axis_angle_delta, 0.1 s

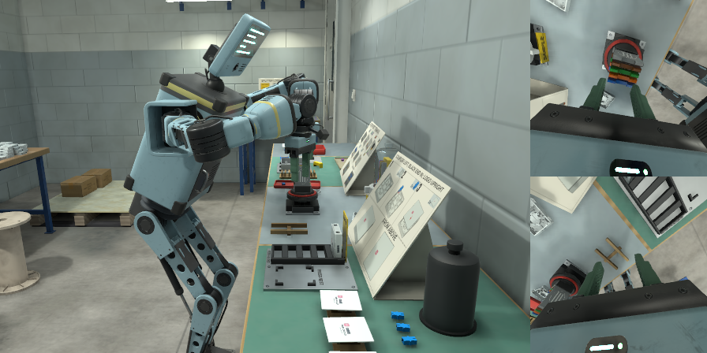R 468 -301 204, 0 0 -100, -35 -94 0, 56. L 442 -6 205, 2 -1 -100, -98 -19 -1, 44. Base. Camera 629 -1511 506, -21 95 -24, 98 21 -1

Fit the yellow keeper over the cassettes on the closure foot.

right position: 0.0 0.1 0.0; rotation: -0.98 0.17 0.07 0.1
left position: -0.1 6.2 -0.7; rotation: 0.03 0.19 0.98 2.5
base: 0.0 0.0 0.0
